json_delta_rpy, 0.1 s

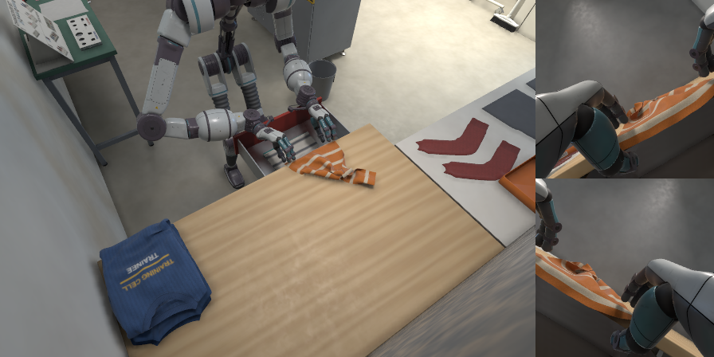R 560 -35 801, 77 9 -63, 62 8 78, 56, tips 21 20 153, 30 96 155, 6 96 154. L 554 182 803, 78 -7 -62, -62 5 -78, 56, tips 21 -20 153, 30 -96 155, 6 -96 154. Base. Camera 1301 -560 1971, -49 28 -83, 50 86 0

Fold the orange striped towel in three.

{"right": {"position": {"x": 3.3, "y": 0.2, "z": -0.8}, "rotation": {"roll": 0.1, "pitch": -0.7, "yaw": 0.0}}, "left": {"position": {"x": 3.9, "y": 0.3, "z": -0.9}, "rotation": {"roll": 0.1, "pitch": -0.7, "yaw": 0.0}}}
